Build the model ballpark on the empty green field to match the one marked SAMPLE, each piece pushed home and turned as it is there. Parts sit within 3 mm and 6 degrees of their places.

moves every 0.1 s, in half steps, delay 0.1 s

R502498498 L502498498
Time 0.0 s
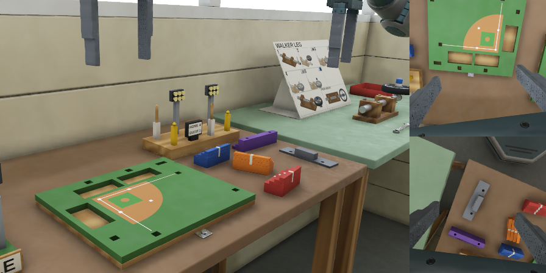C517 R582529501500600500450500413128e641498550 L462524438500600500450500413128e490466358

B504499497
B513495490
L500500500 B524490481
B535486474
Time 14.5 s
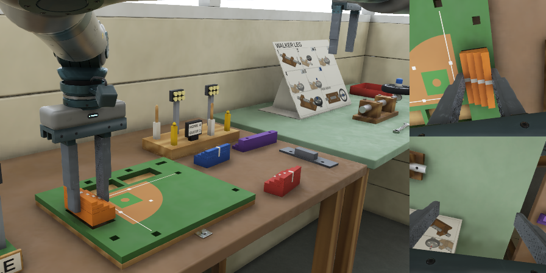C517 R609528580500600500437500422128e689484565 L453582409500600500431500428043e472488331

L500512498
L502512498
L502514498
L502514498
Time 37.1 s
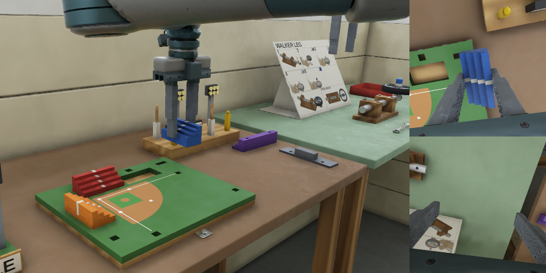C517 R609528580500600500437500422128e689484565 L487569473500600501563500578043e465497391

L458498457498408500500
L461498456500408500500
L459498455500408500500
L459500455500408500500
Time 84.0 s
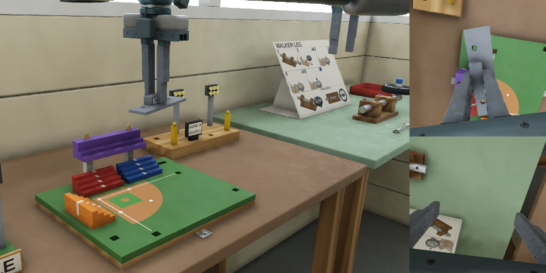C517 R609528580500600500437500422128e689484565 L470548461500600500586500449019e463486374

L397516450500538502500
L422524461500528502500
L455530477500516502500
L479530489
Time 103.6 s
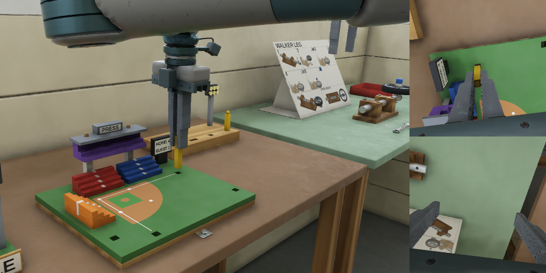C517 R609528580500600500437500422128e689485565 L488571460500600501572500430011e464499378

L502510498500498500500
L502512498
L502514498
L500514498
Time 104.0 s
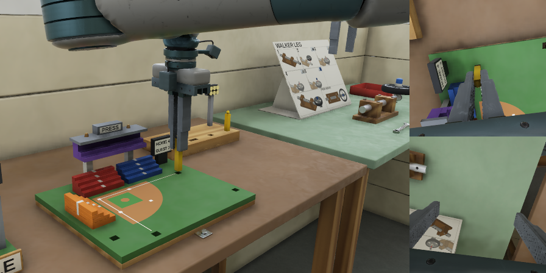C517 R609528580500600500437500422128e689485565 L488573460500600500572500431011e464500379

L500514496
L500514496
L500516496
L500514498
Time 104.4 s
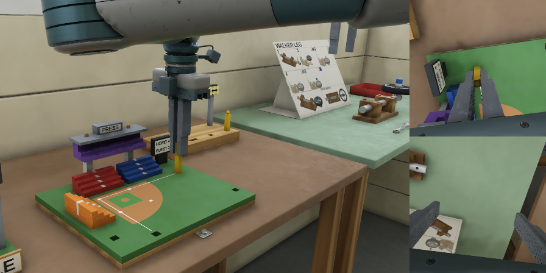C517 R609528580500600500437500422128e689485565 L488576460500600500572500431011e464502378

L500514498
L500514498
L500514498
L500500498
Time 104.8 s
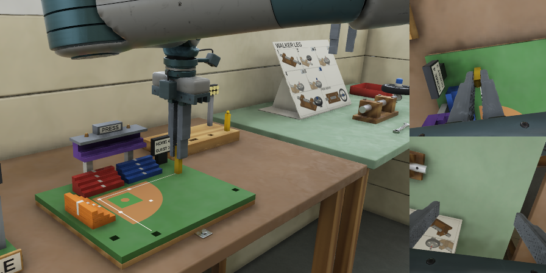C517 R609528580500600500437500422128e689485565 L488577460500600500572500431011e464502379

hold
hold
hold
hold
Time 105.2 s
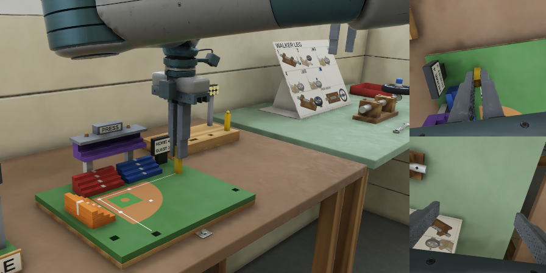C517 R609528580500600500437500422128e689485565 L488577460500600500572500431011e464502379

hold
L500500498500500500510
L500500498500500500509
hold
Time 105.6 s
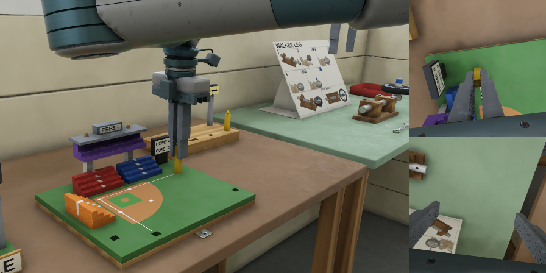C517 R609528580500600500437500422128e689485565 L488577460500600500572500431020e464502379

hold
hold
L500490496
L500478496
L500454496
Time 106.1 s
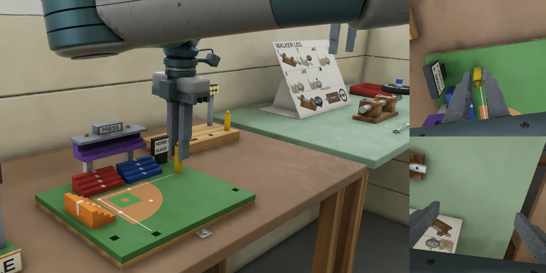C517 R609528580500600500437500422128e689485565 L488576460500600500572500431020e464502379

L500428498
L507406514
L518396537
L530410572
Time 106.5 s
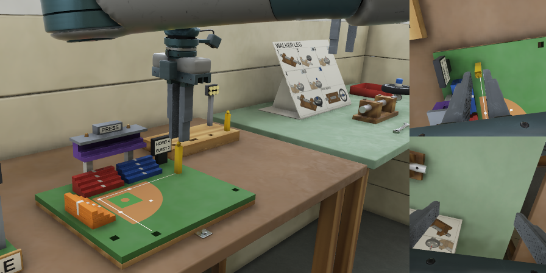C517 R609528580500600500437500422128e689485565 L489563462500600500572500431020e464495381

L540436601500500500508
L549466621
L552484629e532490638
L554494632e541490643
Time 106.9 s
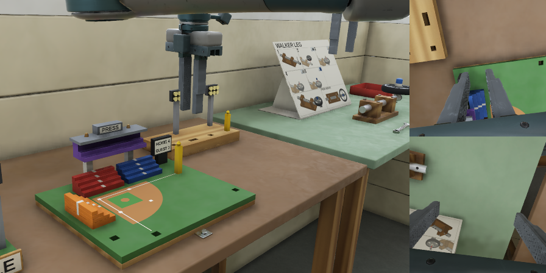C517 R609528581500600500437500422128e689485565 L496555481500600500572500431028e467491401

L554496632
L554496632
L554498634
L554498634
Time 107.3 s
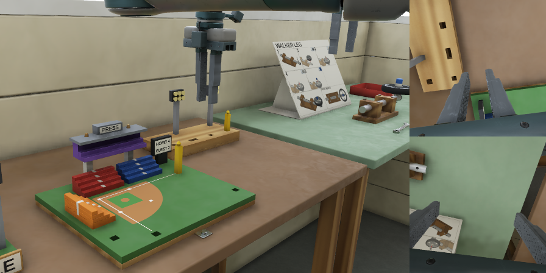C517 R609528580500600500437500422128e689485565 L505554504500600499572499431028e475490424

L552500633
L552504631
L552512629
L547528617
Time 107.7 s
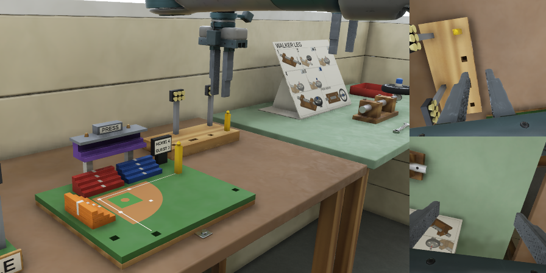C517 R609528581500600500437500422128e689485565 L514555526501600499572499431028e490490444

L538546596
L524554566
L512550535
L503536512
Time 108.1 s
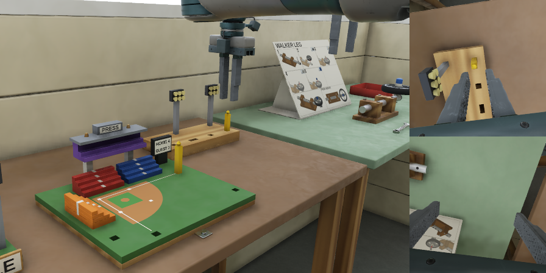C517 R609528581500600500437500422128e689485565 L519563540500600499572499431028e502493456

hold
L500506498502502500500
hold
hold
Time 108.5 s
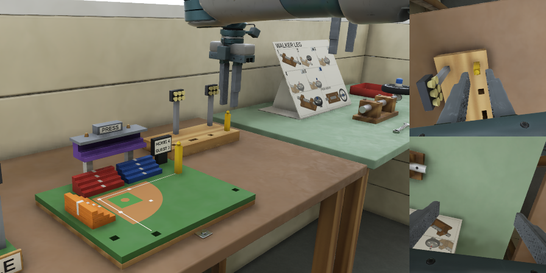C517 R609528580500600500437500422128e689485565 L519565540500600500572500430028e502495456

hold
L500504498
L500512498
L502528498
L502540498
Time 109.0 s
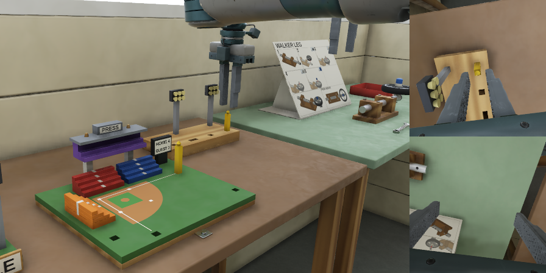C517 R609528580500600500437500422128e689485565 L519567540500600500572500430028e502496456

L500548498
L500550498
L500542498
L500528496
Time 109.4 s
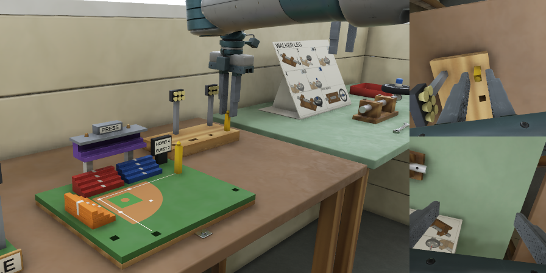C517 R609528581500600500437500422128e689485565 L519575541500600500572500430028e504501456

L500514496
hold
L500500498
hold
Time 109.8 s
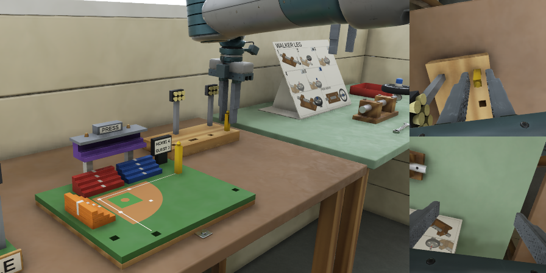C517 R609528580500600500437500422128e689485565 L519578540500600500572500430028e504502456

L500498498500502500472
hold
hold
hold
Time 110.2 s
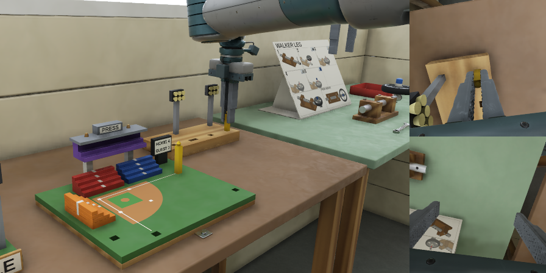C517 R609528580500600500437500422128e689485565 L519578541500600500571500430011e504502456

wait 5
L500496496
hold
hold
L500498496
hold
hold
L500486496
L500472496
L500444496
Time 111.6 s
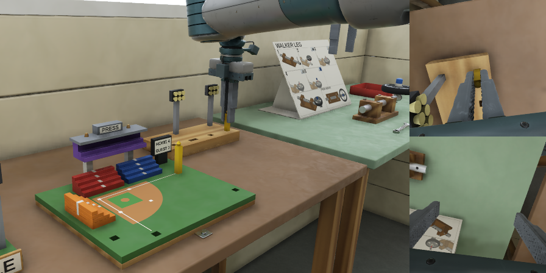C517 R609528581500600500437500422128e689485565 L519576540500600500571500430011e504501456

L499424490
L492414461
L484420429
L474444396
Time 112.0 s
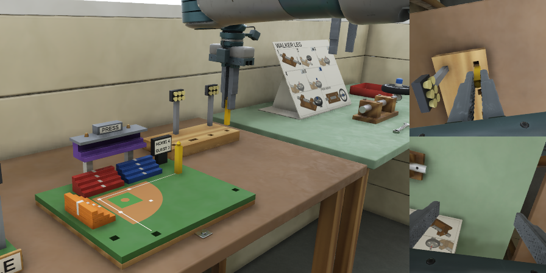C517 R609528581500600500437500422128e689485565 L518564536499600501571501430011e498494452

L470466374
L468486364
L466494360
L468498360
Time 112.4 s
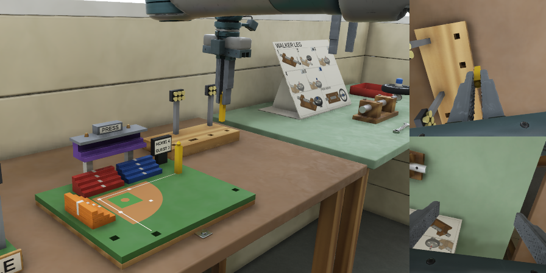C517 R609528580500600500437500422128e689485565 L513560515499600501571501430011e482492435

L469500358
L469500358
L467502358
L466502360
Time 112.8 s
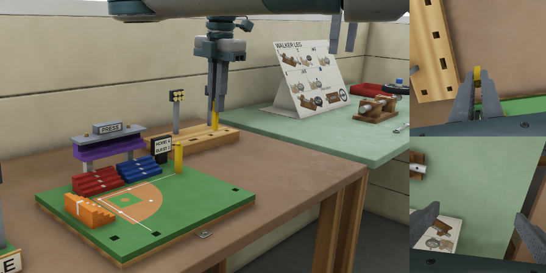C517 R609528580500600500437500422128e689485565 L507560493500600501571501430011e471493415

L466502360
L468500360498498500500
L468500360
L468500360
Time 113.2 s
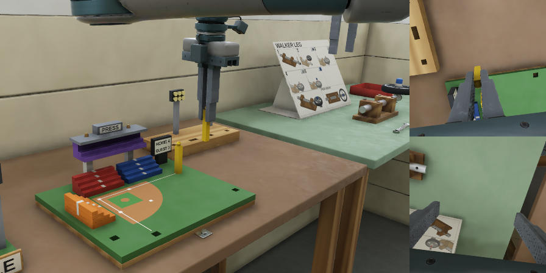C517 R609528580500600500437500422128e689485565 L501560470499600501572501430011e465493393

L466500360
L466500360
L466500360
L468500360
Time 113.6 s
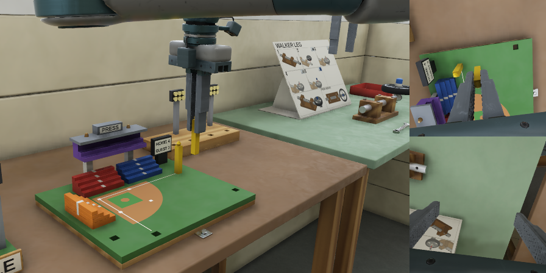C517 R609528580500600500437500422128e689485565 L496560447499600501572501430011e463493368

L468500360
L468500362e531490350
L468500362e541486350
L468500362e551484351
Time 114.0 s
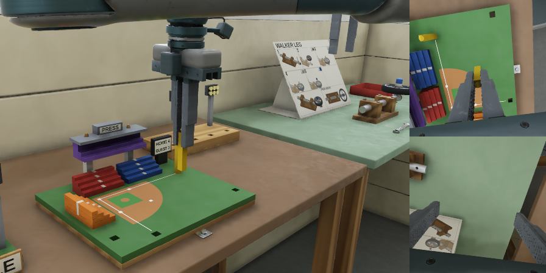C517 R609528580500600500437500422128e689485565 L490560425500600501572501430011e468492342

L468504362e561486353
L470514368e567486360
L471528380
L479540411
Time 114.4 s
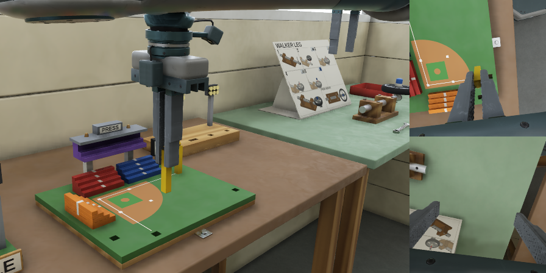C517 R609528580500600500437500422128e689486565 L485562403500600501572501430011e479490318

L488544441
L494542470
L497534488
L500524496
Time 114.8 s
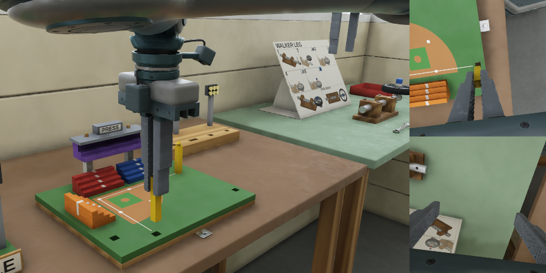C517 R609528580500600500437500422128e689486565 L483569395500600500572500430011e483491311

L500514500
L502508498
hold
L502500498
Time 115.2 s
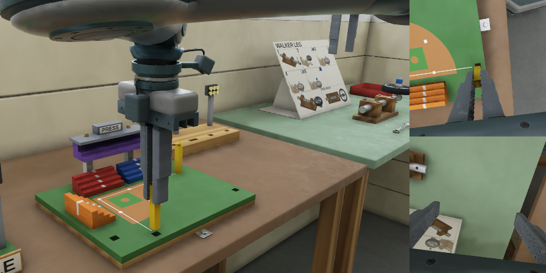C517 R609528580500600500437500422128e689486565 L483572395500600500572500430011e483491311

hold
hold
hold
hold
L502500500
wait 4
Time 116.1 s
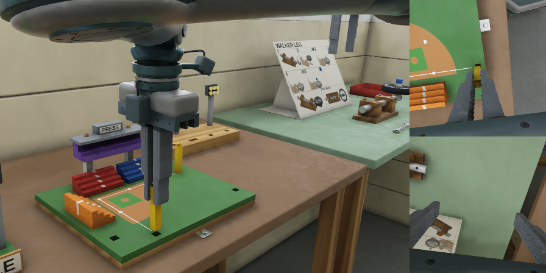C517 R609528580500600500437500422128e689486565 L483572395500600500572500430011e483491311

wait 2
L500500500
L502504500
L502508500
L502512498
L502512498
L502514498
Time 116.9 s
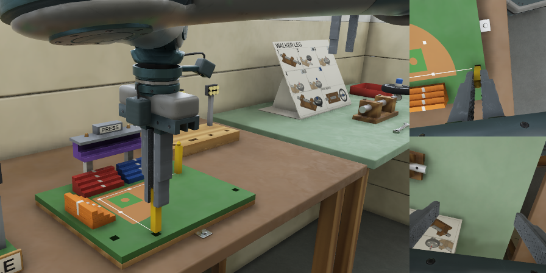C517 R609528580500600500437500422128e689486565 L483573396500600500572500430011e483492312

L502514500
L502514500
L500514498
L500512498
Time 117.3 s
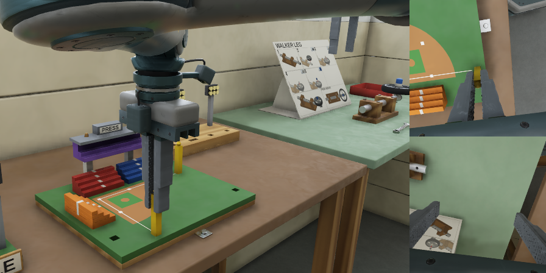C517 R609528580500600500437500422128e689486565 L483576396500600500572500430011e483493312

L500512498
L502514498
L502514498
L500500498
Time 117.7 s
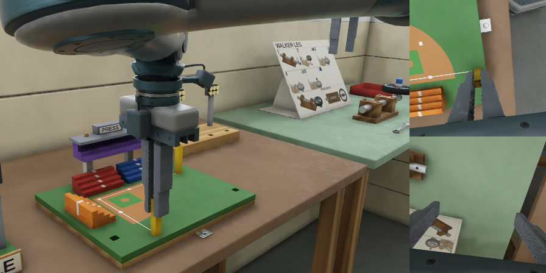C517 R609528580500600500437500422128e689486565 L483577396499600500572501430011e482493312

hold
hold
hold
hold
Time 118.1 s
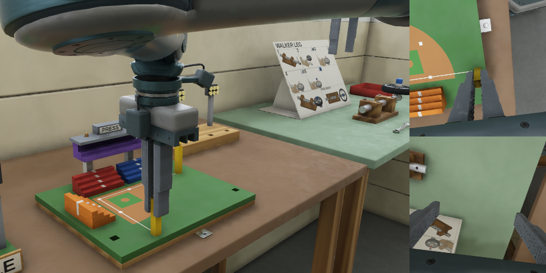C517 R609528580500600500437500422128e689486565 L483577396500600500572500430011e483493312

hold
R490498495500506500460 L500500498500500500510
R475498490500512500460 L500498498500500500509
R449498483500524500460 L502488498
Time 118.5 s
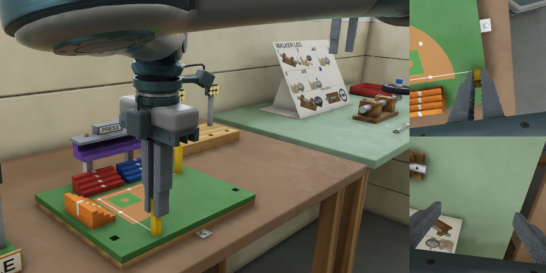C517 R608528580500600500436500423092e687486565 L483577396500600500572500430021e483493312

R427498478500534500460 L502472500
R402498470500546500468 L502444500
R384498465500554500500 L500420498
R372498460500560500500e376488529 L496394496e504484496
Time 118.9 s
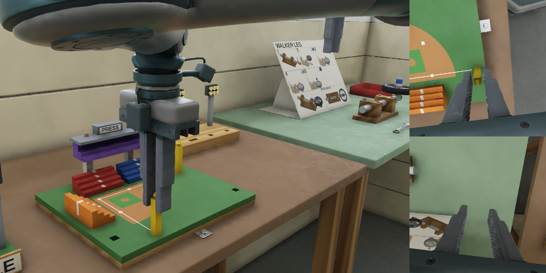C517 R595528577500600500421500438035e673487570 L483572396500600500572500430020e483491311

R366498460502562500500 L492374496
R366496460502564500500 L482364493
R366498460502564502500 L471362488
R366498460500564502500 L451370483
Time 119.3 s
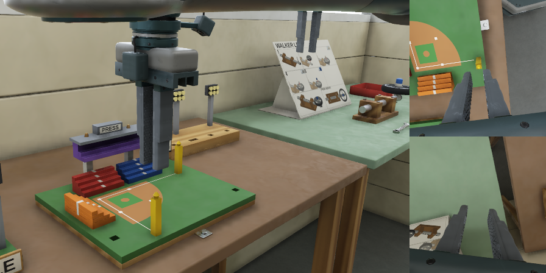C517 R573528570501600500405501470035e651485574 L481551395499600501572501430020e484487310

R366500460500562502500e374464494 L431384478e502462502
R366498458500562502500 L408418470
R366498460502562502500e377456483 L388452465
R368500460502564502500e371462474 L388486463
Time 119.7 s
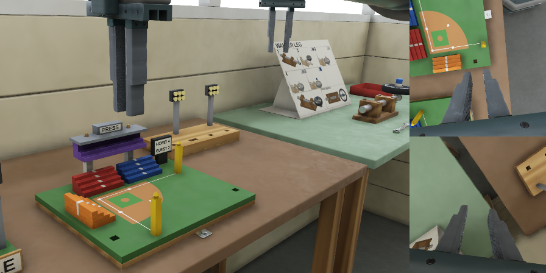C517 R550528564501600499400501506035e630480572 L469534392500600501572500430020e485483309

R368504460502564502500e374472468 L398508468
R370514462500562502500e372488462 L429522478
R372528462500560502500 L459524485
R380548467500558502500 L482518493
